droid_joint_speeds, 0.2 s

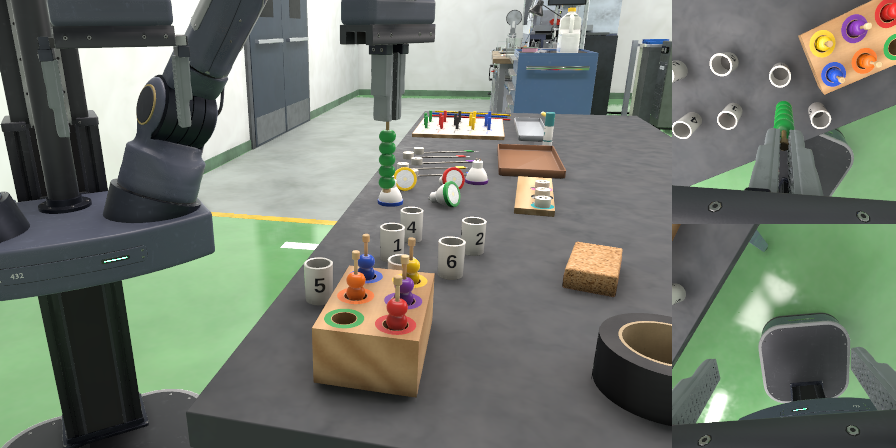R joints -48 41 -9 67 -9 85 43, 439 78 237, 0 0 -100, 0 -100 0, 110. L joints 13 25 11 66 -24 89 16, 508 358 235, -1 0 -100, 33 -94 0, 7. Torso joints 439. Camera 1066 16 324, -85 42 -33, 44 90 -1

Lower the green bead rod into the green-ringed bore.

[0.00, 0.00, 0.00, 0.00, 0.00, 0.00, 0.00, 0.00, -0.41, 0.53, 0.03, -0.63, -0.11, 0.20, 0.26, 1.00, 0.000]
